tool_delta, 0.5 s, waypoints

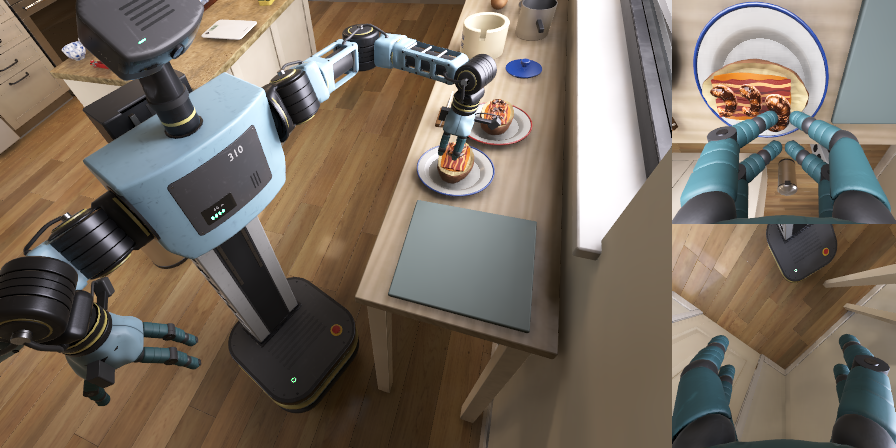R -344 519 170, 0 100 0, 94 0 35, 112, tips 19 -66 131, 19 66 131, -19 66 131, -19 -66 131. L 214 679 754, -13 99 4, -35 -1 -94, 10, tips 19 13 131, 19 -14 131, -19 -10 130, -19 9 130. Base. Camera 788, -10 78 62, 99 12 0

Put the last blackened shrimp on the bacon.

R499499500500501499500t500500500i500500500m500500500r500500500 L501498504501500500490t500498499i500503499m500500500r500501500 B500500500
